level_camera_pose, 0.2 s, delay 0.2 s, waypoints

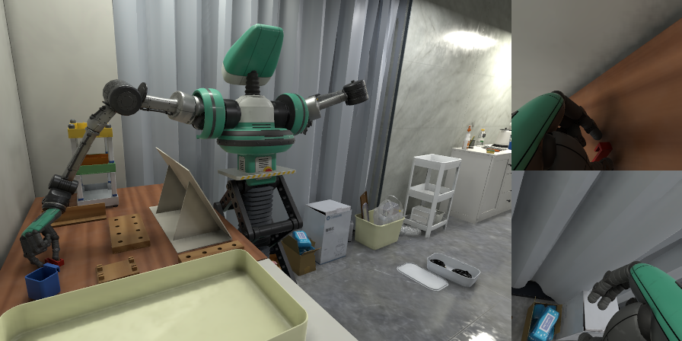R 301 183 1704, 0 100 1, -11 -1 99, 36, tips 15 21 124, 24 73 126, 6 73 126, -10 40 66, -21 39 60. L -573 464 701, 40 89 -23, 49 1 87, 13, tips 15 -27 124, 15 -66 125, 6 -44 74, -10 -40 65, -21 -39 59. Base. Camera 479, 1 25 97, 100 -4 0
R575546676500600501489499599036t500500500i500500500m500500500r500500500l500500500 L357616425540589477549501587013t500500500i500500500m500500500r500500500l500500500 B500500500

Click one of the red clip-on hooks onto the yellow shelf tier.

Ri501500500 L357616426561571465551499586012t500501500m500500499r500500501
